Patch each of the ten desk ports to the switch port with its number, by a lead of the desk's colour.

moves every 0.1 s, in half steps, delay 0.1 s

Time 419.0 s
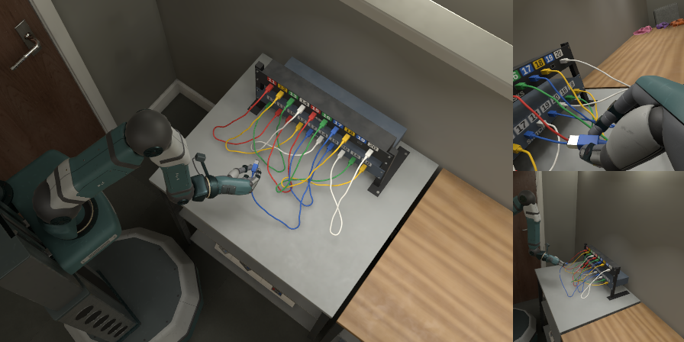C567 R500874406548552571584494447002t514534624i516558625m507545563e440763380

R594452471496510498500
R598460473496508498500t503517494i502484494
R600468480496508498500
R602474484
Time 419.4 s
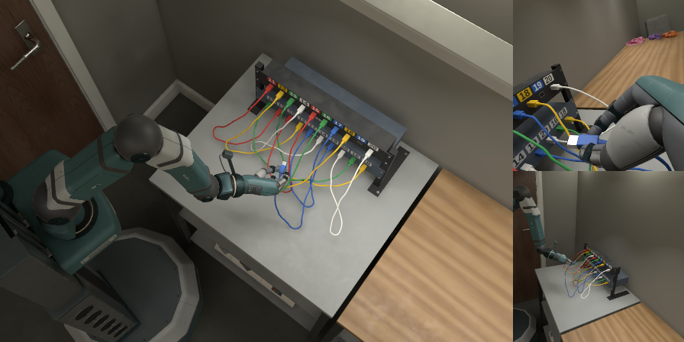C567 R518866401553553567581492442002t515534624i516558625m507545563e438760376

R603484496496504498500
R606496508496500498500
R603508522496498500500
R600516530496496500500
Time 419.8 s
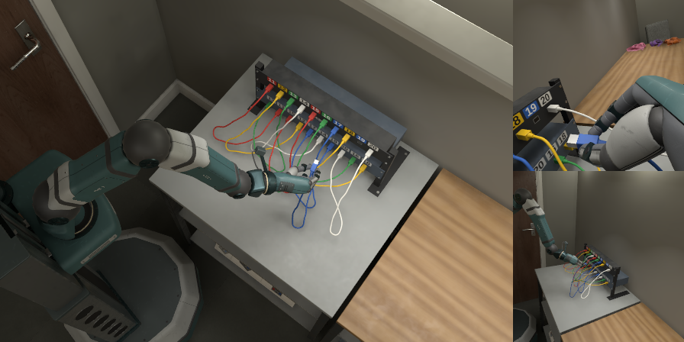C567 R540863402554554565580490442002t515534624i516558625m507545563e442764374

R597520538496496498500
R593522541496496498500
R577518538498496498500
R558512533498496498500
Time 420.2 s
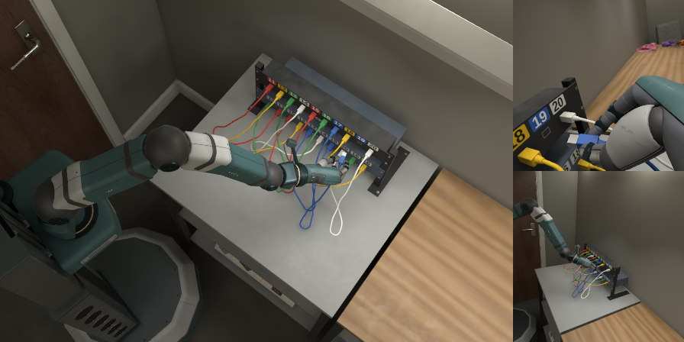C567 R560867410552555565582488445002t515534624i516558625m507545563e450776378

R538508527
R524504522500498500500
R513502513
hold
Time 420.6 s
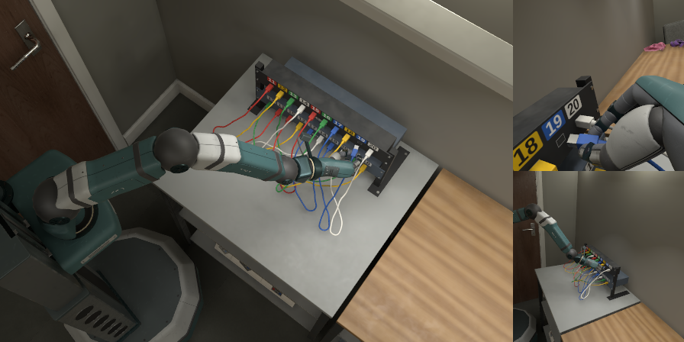C567 R567868415551555566583487446002t515534624i516558625m507545563e454784380

hold
hold
hold
R500500500498500506500
R500500500495500514500
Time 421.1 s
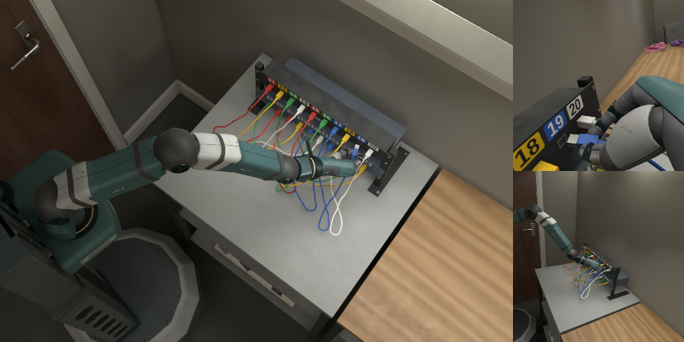C567 R568868415551555566583488446002t515534624i516558625m507545563e454784380

R502498500494500520500
R502498500494500522500
R502498500495500518500
R502500500495500512500
